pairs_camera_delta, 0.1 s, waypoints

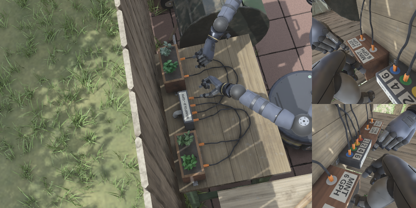R 208 -219 1962, -73 39 57, 19 91 -37, 26, tips 15 19 124, 15 75 126, 6 44 74, -10 40 66, -21 39 59. L 228 -65 1895, -79 35 51, 1 83 -56, 26, tips 14 -18 124, 15 -75 126, 7 -44 74, -10 -40 66, -21 -39 59. Base. Camera 1894, -15 -38 -91

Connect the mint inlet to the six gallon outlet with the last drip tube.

R: position x=+2 y=-8 z=-8 rotation rx=+0.0 ry=+0.2 rz=-0.1 grip=-1 thumb thumb_x=+0 thumb_y=+0 thumb_z=+0 index index_x=+0 index_y=+0 index_z=+0 middle middle_x=+0 middle_y=+0 middle_z=+0 ring ring_x=+0 ring_y=+0 ring_z=+0 little little_x=+0 little_y=+0 little_z=+0 | L: position x=+3 y=-2 z=-11 rotation rx=+0.2 ry=+0.1 rz=-0.5 grip=+1 thumb thumb_x=+0 thumb_y=+0 thumb_z=+0 index index_x=+0 index_y=-1 index_z=+0 middle middle_x=+0 middle_y=+0 middle_z=+0 ring ring_x=+0 ring_y=+0 ring_z=+0 little little_x=+0 little_y=+0 little_z=+0 | base forward=+0 left=+0 turn_left=+0.0
